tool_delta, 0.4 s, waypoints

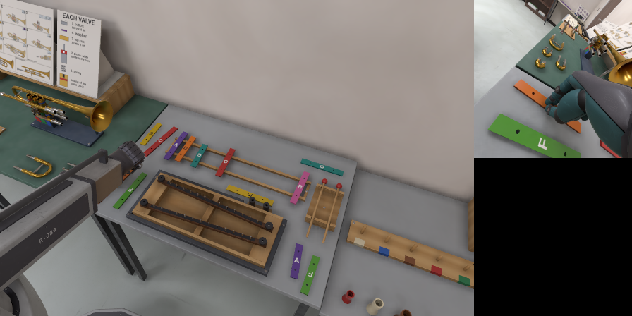R -439 981 705, -5 100 -5, -87 -2 49, 1, tips 15 41 122, 23 51 120, 6 63 123, -8 28 68, -16 30 59. Base. Camera 1000, 0 76 65, 100 -1 0

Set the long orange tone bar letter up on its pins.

R499501495500500500499t501514494i500499500m500493497r500500496l500501499 B500500500
